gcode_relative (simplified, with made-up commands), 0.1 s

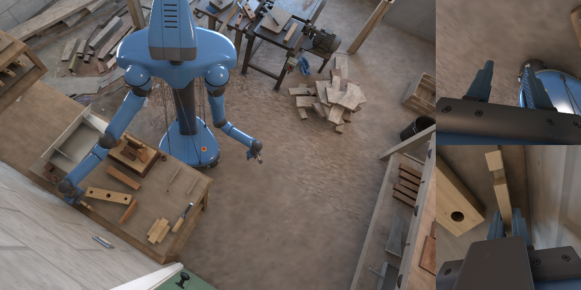R 655 -616 873, 14 -10 -99, 84 -52 17, 15. L 320 501 656, 1 0 -100, 24 -97 0, 45. Base. Camera 971 129 2443, -39 6 -92, 4 100 5

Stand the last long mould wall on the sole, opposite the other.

T1 G91 G1 X0.0 Y0.0 Z0.0 A0.0 B0.0 C0.0 S0.0
